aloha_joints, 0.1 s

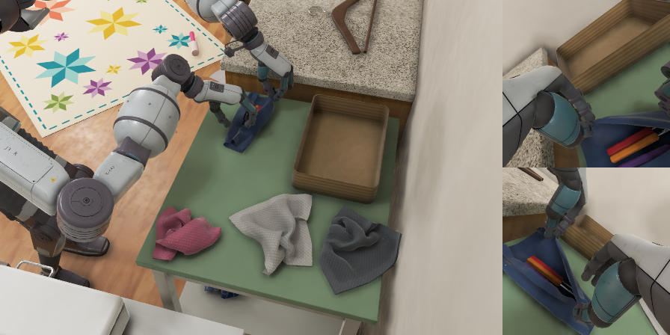R joints 95 19 -82 110 -163 85 -103, 712 158 67, 25 5 -97, 95 17 26, 44, tips 21 26 153, 30 90 155, 6 91 154. L joints 98 59 -75 104 52 -62 48, 796 295 73, 0 0 -100, -100 5 0, 0, tips 23 -51 151, 31 -69 154, 7 -64 152. Torso joints 400. Camera 1004 -855 1079, -16 63 -76, 97 23 -1
[1.717, 1.029, -1.307, 1.821, 0.910, -1.089, 0.840, 0.00, 0.023, -0.051, 0.151, 0.031, -0.069, 0.154, 0.007, -0.064, 0.152, 1.661, 0.329, -1.436, 1.921, -2.846, 1.483, -1.790, 0.37, 0.021, 0.026, 0.153, 0.030, 0.090, 0.155, 0.006, 0.091, 0.154, 0.400]

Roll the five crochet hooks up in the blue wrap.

[1.717, 1.029, -1.307, 1.821, 0.910, -1.089, 0.841, 0.00, 0.025, -0.074, 0.142, 0.029, -0.050, 0.146, 0.007, -0.059, 0.149, 1.656, 0.326, -1.444, 1.916, -2.859, 1.479, -1.786, 0.37, 0.021, 0.026, 0.153, 0.030, 0.090, 0.155, 0.006, 0.091, 0.154, 0.400]
